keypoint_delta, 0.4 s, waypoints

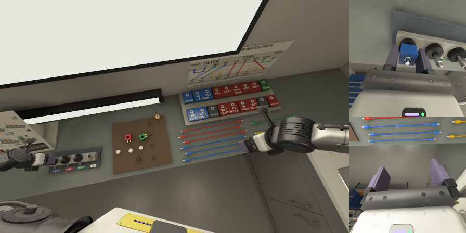R 307 506 93, -4 100 8, 94 1 33, 94. L -691 755 34, 0 100 0, 99 0 13, 41. Base. Head 12 69. Camera 838, 0 93 36, 100 0 0

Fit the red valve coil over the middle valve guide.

L500488500507500501493500499 B500500500
